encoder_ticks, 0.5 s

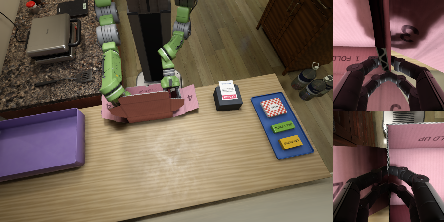R joints -9 16 66 17 116 154 29, 530 -122 63, -28 -3 -96, -9 100 0, 0, tips 18 -6 145, 18 6 146, -18 6 146, -18 -6 146. L joints -19 -20 32 105 137 83 89, 555 117 66, 76 6 -65, -9 100 -1, 0, tips 17 5 145, 18 -7 146, -18 -4 144, -18 5 145. Torso joints 716. Base. Camera 987 109 897, -43 -3 -90, 3 100 -4
1945,2235,2794,2239,3367,3798,2378,0,18,-6,145,18,6,146,-18,6,146,-18,-6,146,1836,1817,2408,3242,3609,2995,3059,0,17,5,145,18,-7,146,-18,-4,144,-18,5,145,716,0,0,2048

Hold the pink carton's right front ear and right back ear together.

1932,1961,2827,2636,3484,3624,2523,0,18,24,124,18,-36,111,-18,-39,109,-18,39,109,1838,1821,2404,3229,3611,3004,3054,0,18,-26,124,18,36,111,-18,37,111,-18,-36,111,715,0,0,2048
